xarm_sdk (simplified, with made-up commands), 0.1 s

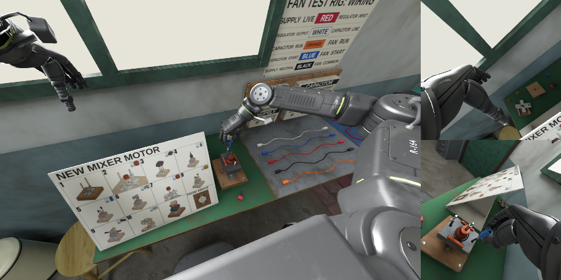R 443 -201 980, -2 3 -100, 0 100 3, 7, tips 12 28 104, 20 48 106, 6 47 105, -8 36 47, -18 35 43. L 499 177 1219, 0 0 -100, -100 0 0, 81, tips 13 10 103, 18 -89 104, 3 -90 105, -11 -90 102, -24 -88 86. Base. Camera 128 -25 1390, 63 -20 -75, -31 -95 0
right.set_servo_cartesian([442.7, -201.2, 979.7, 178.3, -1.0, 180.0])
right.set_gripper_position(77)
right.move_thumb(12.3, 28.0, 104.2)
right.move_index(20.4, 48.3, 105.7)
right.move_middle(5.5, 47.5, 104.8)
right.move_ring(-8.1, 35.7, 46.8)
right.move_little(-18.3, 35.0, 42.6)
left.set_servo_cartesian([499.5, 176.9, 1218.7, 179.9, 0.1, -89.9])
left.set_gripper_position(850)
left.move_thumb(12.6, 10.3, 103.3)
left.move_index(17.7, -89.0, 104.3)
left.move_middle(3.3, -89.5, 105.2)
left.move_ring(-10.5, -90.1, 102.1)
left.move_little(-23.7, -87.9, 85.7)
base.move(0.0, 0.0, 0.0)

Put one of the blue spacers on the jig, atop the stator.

right.set_servo_cartesian([442.8, -201.3, 973.0, 178.3, -1.0, 180.0])
right.set_gripper_position(0)
right.move_thumb(15.1, 40.0, 100.2)
right.move_index(18.3, 41.5, 102.7)
right.move_middle(5.1, 43.2, 102.7)
right.move_ring(-8.2, 34.9, 47.4)
right.move_little(-18.1, 35.0, 42.6)
left.set_servo_cartesian([499.4, 177.0, 1218.8, 179.9, 0.0, -89.9])
base.move(-0.1, 0.0, 0.0)
